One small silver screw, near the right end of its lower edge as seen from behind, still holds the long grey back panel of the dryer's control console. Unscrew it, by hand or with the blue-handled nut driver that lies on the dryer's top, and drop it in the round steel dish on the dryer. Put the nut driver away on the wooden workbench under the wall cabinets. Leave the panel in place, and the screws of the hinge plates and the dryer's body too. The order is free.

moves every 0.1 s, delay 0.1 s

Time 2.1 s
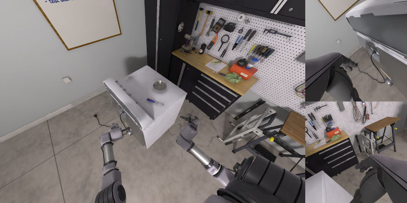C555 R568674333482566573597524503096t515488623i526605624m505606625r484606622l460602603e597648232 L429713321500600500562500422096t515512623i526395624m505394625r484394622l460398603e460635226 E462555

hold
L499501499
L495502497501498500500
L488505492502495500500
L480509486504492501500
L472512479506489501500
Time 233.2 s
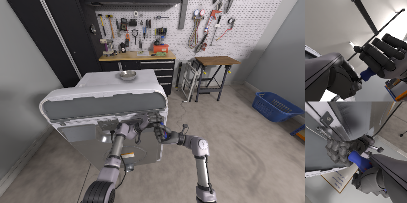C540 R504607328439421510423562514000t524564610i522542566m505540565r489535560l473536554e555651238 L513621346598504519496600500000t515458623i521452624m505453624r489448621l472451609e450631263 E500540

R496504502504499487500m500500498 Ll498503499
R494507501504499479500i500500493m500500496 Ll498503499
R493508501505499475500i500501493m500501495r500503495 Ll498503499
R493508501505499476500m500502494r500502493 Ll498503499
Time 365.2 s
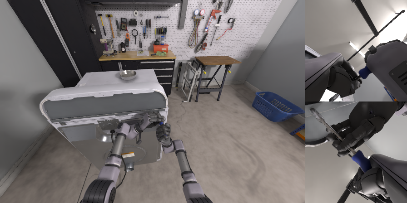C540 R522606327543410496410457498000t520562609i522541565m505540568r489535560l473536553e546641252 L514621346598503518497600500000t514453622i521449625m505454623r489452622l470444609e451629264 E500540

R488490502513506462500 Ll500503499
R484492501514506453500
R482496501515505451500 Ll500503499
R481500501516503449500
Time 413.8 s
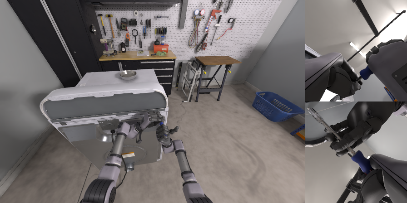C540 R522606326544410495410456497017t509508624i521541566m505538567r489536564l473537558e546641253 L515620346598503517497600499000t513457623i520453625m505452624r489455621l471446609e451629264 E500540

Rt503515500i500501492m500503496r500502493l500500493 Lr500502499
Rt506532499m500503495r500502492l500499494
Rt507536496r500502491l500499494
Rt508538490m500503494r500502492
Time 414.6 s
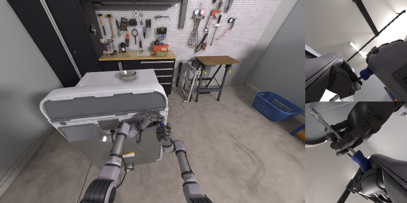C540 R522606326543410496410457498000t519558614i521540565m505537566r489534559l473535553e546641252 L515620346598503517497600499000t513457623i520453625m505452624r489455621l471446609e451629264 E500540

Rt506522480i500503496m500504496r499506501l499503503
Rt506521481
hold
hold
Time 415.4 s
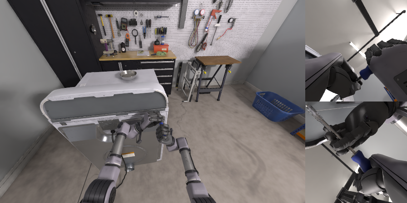C540 R518605325519402490402481495000t520563608i522541565m505539567r489536563l473538557e551642252 L514620346598503517497600499000t513457623i520453625m505452624r489454621l471446609e451629264 E500540

R481501503514506448500
R481504504514505448500t506519482i500502498m500503497r500502493l501497496
R481509504514503447500t506519482i500502497m500505498r500501491
R483513505514502446500i500503496m500506499r500501491l501497496
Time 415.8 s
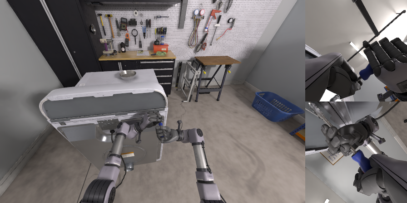C540 R507607323453415478413549497000t521564607i521540564m505538564r489536564l473537556e558642252 L514620346598503518497600499000t513457623i520453624m505452624r489455621l470446609e451629264 E500540

R486516505514501446500t505520481m500507501r500501491l500497495
R488517506513499451500m500508503r500502491l500499495 Lt509460475
R492511506510498467500m500508504l500501496
R495504507506497485500 Lr500501500
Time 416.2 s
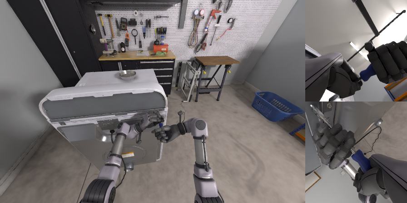C540 R500616323409469474466594507000t520564606i521539564m505537563r489535560l474534553e551638256 L514621346598503518497600499000t512458623i520454624m505452624r489455621l470446609e451629264 E500540

hold
hold
Rt500503501i500503499m500505500r500505499l500501503
Rt493471515i500504499m500506501l500502505
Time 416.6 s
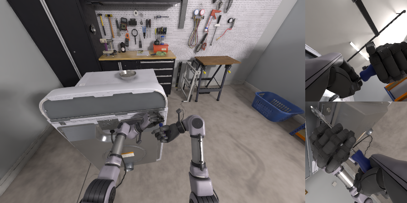C540 R499618323405480476477597510000t520564606i521539564m505537564r489534559l473535552e548637257 L514621346598503518498600499000t512458623i520454624m505452624r489455621l470445609e451629265 E500540

Rt492468515m500507502r500505500l500502505
R498498506t492466511m500508503l499503504
R498498506505495498500t494469504r500504498l499503502
Rt496476501m500508503r500504496l500502498
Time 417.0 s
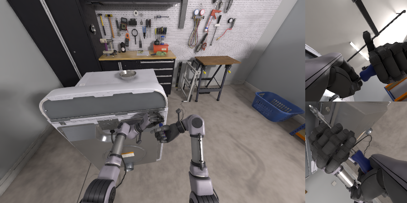C540 R499618323405480475477597508000t513532622i521540566m505537564r489535562l473537557e548637257 L514621346598503518498600499000t512458623i520455624m505452624r489455621l470445609e451629265 E500540

Ri500502495m500508503r500503495l500501495
Ri500502494r500503494l500500493
Ri500501493r500503494l500500493 Lr500500499
hold
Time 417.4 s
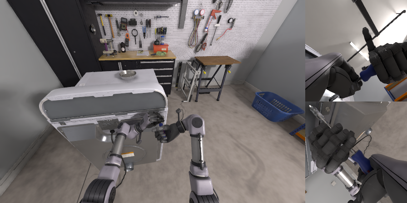C540 R499618323405480475477597508014t509509623i521539566m505537566r489535560l473537555e548637257 L515621346598503518498600499000t512458623i520455624m505452624r489455621l470445609e451629265 E500540

Ri500504498m500501493r500504500l500500501
Ri500505499m500500490r499506501l500500504 Ll500502500
R497497507504496501500i501506501r499507503l500501505
R498495511502505506500r499507503 Li498525484
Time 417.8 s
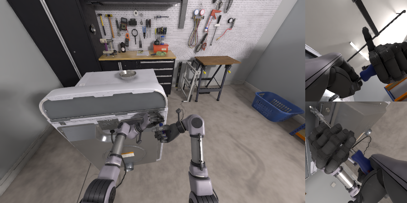C540 R499618323405481475478597509016t509508623i521539566m505540569r489534559l473535555e548637257 L515621346598503518497600499000t512458623i520455624m505452624r489455621l470445609e451629265 E500540

R500492514498513514500i500504498r499507503l499503501 Ll500503499
R505486514494513531500i500502494l499502498 Ll500503499
R511480513492507548500i500500491r500505499l500501496 Li498525485
R519481511493502557500
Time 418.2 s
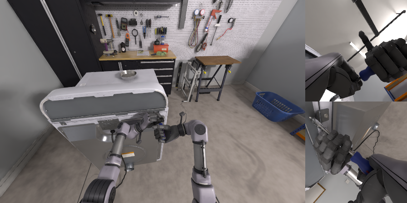C540 R499614325409459493458591507017t509508623i522543570m505538564r489537563l473538557e552643251 L514621346598503517497600499000t512458623i520455624m505452624r489454621l471446609e451629265 E500540

R524483511493501561500r500500493l500498498 Li498526484l500501500
R526487511494500561500r500501491l501497498 Lm500510494
R527491511495501561500
R527496510495501561500r500501491 Ll500502500
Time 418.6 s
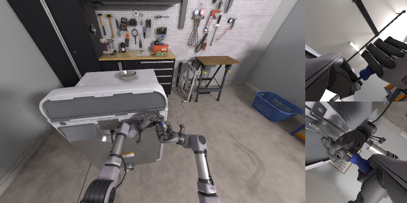C540 R510605328468406505405532499017t509508623i522541567m505539565r489536562l473535554e558649243 L514620346598503518497600499000t512457623i520454624m505452624r489455621l471447609e451629264 E500540

R526501509497501558500m500502494r500503493l500501500 Li498526484r500504498l499501500
R519500503511505539500i500502495r500503495l499503500 Li498527484r500502499l499501500
R511496498523511518500 Ll499502499
R507493499520510507500r500505502 Li498524487r500503498
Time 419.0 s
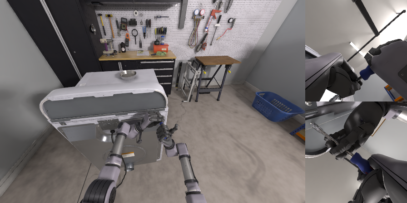C540 R521606328537408508407463500017t508508623i521541566m505538565r489534557l473535555e547646246 L515620346598503518497600499000t512457623i520453624m505452624r489455620l471447609e451629264 E500540

R507494502512508503500i500502495r499507503l499503497
Ri500501495r499507503 Ll499500500
Ri500501494r499507502l499502496 Li498525486r500502499
Rt499497500i500502497m500502496r500505500l499502495
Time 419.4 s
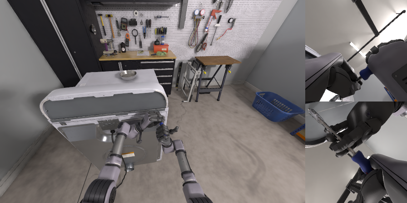C540 R522606326543410495410457497016t509508623i521540566m505539567r489535562l473536556e546641253 L515620346598503517497600499000t513457623i520452625m505452624r489456620l471448609e451629264 E500540

Rt502512500i500503496m500503495r500504497l500502494
R507494505t505530500r500503495l500501494
Rt507536497m500502494r500502493l500500494
Rt508538490i500502495m500502493r500502493
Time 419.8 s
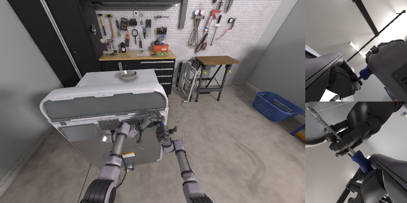C540 R522606326544410495410456497004t510520624i521541566m505539567r489535562l473537554e546640253 L515620346598503517497600499000t513457623i520453625m505452624r489456620l471447609e451629264 E500540

Rt509538481i500502494m500502492r500502493l500500496
Rt509534476l500500497
Rt507526477m500502493r500504496l500500499
Rt507523478r500504498l500501500
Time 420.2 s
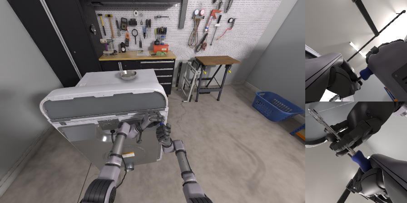C540 R522606326543410496410457497000t519560612i521540565m505538566r489534559l473536553e546641252 L515620346598503517497600499000t513457623i520453625m505452624r489455620l471447609e451629264 E500540

Ri500502494r500505499l500502501
Rt506520481i500501493m500503494r500505500l499503501
hold
hold
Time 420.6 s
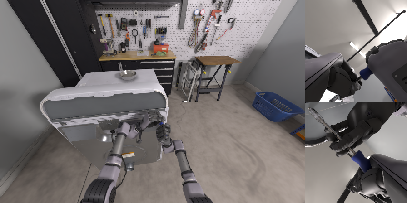C540 R522606326544410495410457497000t520563608i522541565m505538566r489535562l473536555e546641253 L515620346598503517497600499000t513457623i520453625m505452624r489455620l471447609e451629264 E500540

R497492504509507480500 Lr500502499
R488490503512507460500
R484492503513507450500
R482496503514506448500
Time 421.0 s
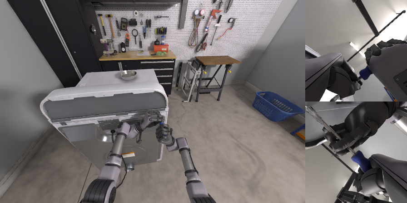C540 R518605325520402490402481495000t520563607i522541565m505538566r489536562l473537556e551641252 L515620346598503517497600499000t513457623i520453625m505452624r489455620l471447609e451629264 E500540

R481501503514506448500
R482504503515506447500t506520481i500503498m500504498r500503495l500498498
R482508504515503448500t506520481i500504497m500506500r500501491l501497498
R482512505514502448500m500507502r500501491l501497497
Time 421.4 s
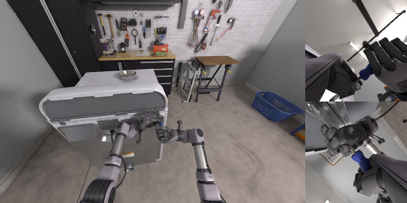C540 R507607323451415479413550498000t521564606i521540564m505537563r489536563l473537555e558642252 L514620346598503518497600499000t512457623i520453624m505452624r489456620l471446609e451629264 E500540

R484516505514501447500i500503497m500508504r500502491
R487517506513499451500i500503496r500502491l500500497 Li498523487
R492511506510497466500i500502495m500508504l500502498 Lr500501500l500502499
hold
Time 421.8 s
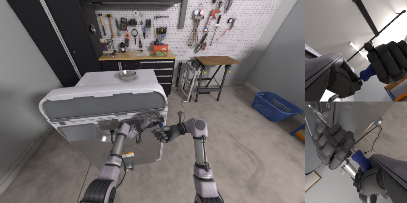C540 R500616323409468474465594506000t521564605i521540565m505538568r489533556l474534552e551638256 L515621346598503518497600499000t512457623i520454624m505452624r489456620l470446609e451629265 E500540

Lr500503499
Ll500501500
Rt501503501i500503498m500501493r499507504l500502504
Rt494470515i500503496m500500490l500502505 Ll500501500
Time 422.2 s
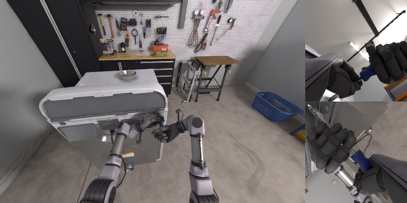C540 R499618323406479475476597507000t521564606i521540565m505540569r489532556l473535551e548637257 L515621346598503518498600499000t512457623i520454624m505452624r490456620l470446609e451629265 E500540

Rt494468515r499507504l500502505
Rt494466512i500503496m500501490r499507504l499503504 Ll500502499
Rt495468505m500501491l499504503
R499497507508497498500t496476502i500504497m500502492r499507503l499504501 Ll500501500
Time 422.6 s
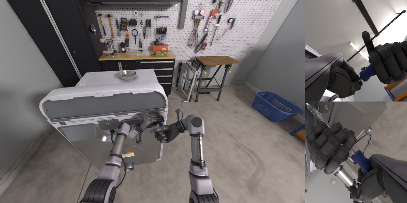C540 R499618323406479474477597506000t514532622i521539565m505537566r489533561l473536556e548636258 L515621346598503518498600499000t512457623i520454624m505452624r490456620l470446609e451629265 E500540

Rt497485500i500504498m500503495l499502499
Rm500504498l500501497 Ll500501500
Rm500507502r500503496l500498494 Ll500502499
hold
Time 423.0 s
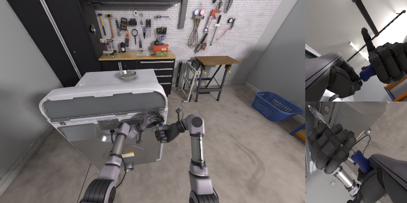C540 R499618323405481474478597508015t510509624i521541567m505536563r489536565l473538557e548636258 L515621346598503517497600499000t512457623i520454624m505452624r490456620l470445609e451629265 E500540

hold
R497495510502505507500 Ll500501500
R499492514498514516500
R504486515494512533500
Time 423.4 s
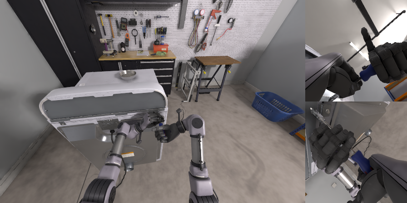C540 R499617323404479480476597509017t510508624i521541567m505538566r489535563l473537554e548638256 L515621346598503517497600499000t512457623i520454624m505452624r490456620l470446609e451629265 E500540

R511481513492507549500
R520481512492502557500
R524484512493499559500
R526488512493499562500i500500493m500501495r500503498l500500504 Lr500503498l500501500
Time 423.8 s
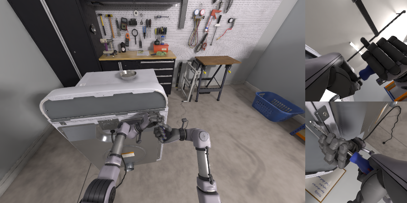C540 R503608326431427499427569504018t510508624i522542568m505540567r489536562l473536552e557647245 L514620346598503517497600499000t512457623i520454624m505452624r490456620l470446609e451629265 E500540

R526492511494500562500i500500491m500501490r500502497l500500506 Li498524486
R527497511495500562500i500500491m500501490r500502495l500501507
R526501510498501558500m500501490l500501503 Lr500502499l500501500
R519501504511505539500i500500491l500501499
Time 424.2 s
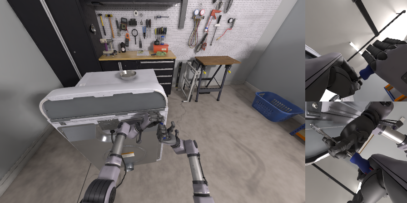C540 R517604329509401511400491499017t510508624i521541567m505539565r489537564l473536558e552649242 L515620346598503517497600499000t512457623i520453625m505451624r490456620l471446609e451629264 E500540

R511498497523511518500i500501492m500504496l500501493
R508494498520511506500i500502499m500504503l500500494 Li498524486l500502499
R507493502511508503500i500504500m500506504l500501492
Ri501505500m500508503r500503494 Li498524487
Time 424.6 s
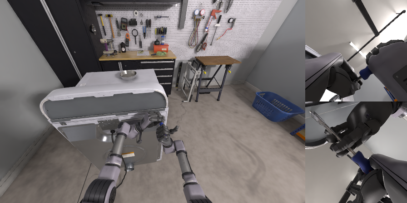C540 R522606327541409497409459498016t510508624i521540564m505537563r489536563l473536558e547642252 L515620346598503517497600499000t512456623i520453625m505451624r489456620l471447609e451629264 E500540

Rm500508502l500501492 Ll500501500
Ri500503497m500506500r500502494l500501493
Rt502515500i500502494m500504496r500502493l500501493 Li498525486
Rt505532499i500501493m500502493r500501491
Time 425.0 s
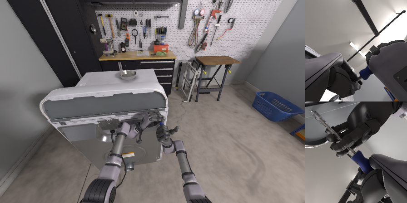C540 R522607326542409497409458499019t510508624i522542567m505541569r489535563l473537555e546642251 L515620346598503517497600499000t513456623i520452625m505451624r490456620l471447609e451629265 E500540

Rt506536497i500501492m500501491r500501491
Rt508537490i500501492m500501491r500502491l500500495
Rt508537482m500501491l500500497
Rt508532479i500502494r500503494l500500499
